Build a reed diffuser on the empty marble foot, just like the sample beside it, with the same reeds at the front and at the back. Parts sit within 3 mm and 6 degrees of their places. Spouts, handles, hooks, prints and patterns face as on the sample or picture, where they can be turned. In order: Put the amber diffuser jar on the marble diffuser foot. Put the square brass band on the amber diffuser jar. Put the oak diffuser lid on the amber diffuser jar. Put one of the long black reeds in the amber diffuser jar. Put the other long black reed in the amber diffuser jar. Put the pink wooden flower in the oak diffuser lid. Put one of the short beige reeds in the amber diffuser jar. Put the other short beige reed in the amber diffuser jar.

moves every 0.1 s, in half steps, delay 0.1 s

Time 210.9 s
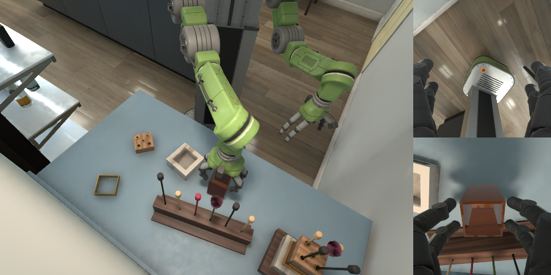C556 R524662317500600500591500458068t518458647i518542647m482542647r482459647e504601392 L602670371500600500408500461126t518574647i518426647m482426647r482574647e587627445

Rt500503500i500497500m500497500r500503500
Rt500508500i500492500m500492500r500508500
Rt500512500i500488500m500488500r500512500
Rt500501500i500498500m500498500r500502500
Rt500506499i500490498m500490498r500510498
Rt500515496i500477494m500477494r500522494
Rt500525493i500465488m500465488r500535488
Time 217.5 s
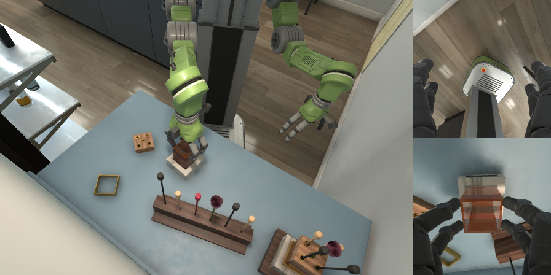C556 R497657339499600500575500434056t518464646i518535647m482535647r482464647e490613414 L602670371500600500408500461126t518574647i518426647m482426647r482574647e587627445

R498500502i500509500m500509500r500491500
hold
hold
hold
R500494502
R498476502
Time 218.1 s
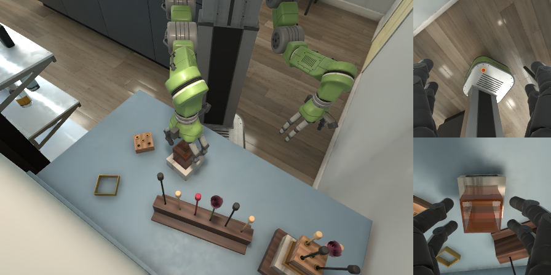C556 R497657339499600500575500434075t518454646i518545647m482545647r482454647e490613414 L602670371500600500408500461126t518574647i518426647m482426647r482574647e587627445

R490458500498504500500
R458460486498516500500
R424476472500528500500
R404492464498536502500
R398504462498538502500
